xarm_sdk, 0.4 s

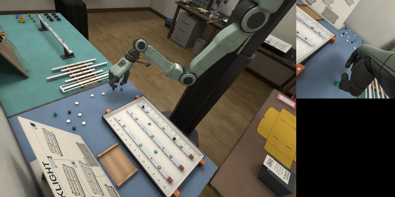R 486 -355 845, 5 1 -100, 99 -9 5, 9, tips 22 36 128, 24 76 130, 8 52 89, -13 48 79. Base. Camera 975 104 1469, -63 -32 -70, -63 74 23
arm.set_servo_cartesian([486.2, -354.6, 845.4, 177.3, -0.8, 84.6])
arm.set_gripper_position(65)
arm.move_thumb(22.2, 36.4, 128.4)
arm.move_index(23.9, 76.5, 130.5)
arm.move_middle(8.0, 52.1, 89.3)
arm.move_ring(-13.3, 48.3, 79.4)
base.move(0.0, 0.0, 0.0)

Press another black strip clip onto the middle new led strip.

arm.set_servo_cartesian([486.0, -394.1, 825.1, 177.3, -0.2, 83.5])
arm.set_gripper_position(66)
arm.move_thumb(22.4, 35.9, 128.4)
arm.move_index(23.8, 76.4, 130.4)
arm.move_middle(8.0, 52.2, 88.9)
arm.move_ring(-13.3, 48.3, 79.0)
base.move(-0.2, 0.0, 0.0)
